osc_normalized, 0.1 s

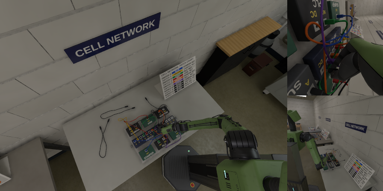R 383 -340 929, 52 -53 -67, 74 68 3, 0, tips 11 35 125, 17 56 126, 7 44 64, -10 43 57. Base. Camera 541 -82 2116, -1 -42 -91, -100 -3 2

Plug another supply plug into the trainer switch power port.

[-0.006, -0.007, -0.014, 0.028, -0.032, -0.001, 1.00, 0.000, 0.000, 0.000, 0.000, 0.000, 0.000, 0.000, 0.000, 0.000, 0.000, 0.000, 0.000, 0.000, 0.000, 0.000]
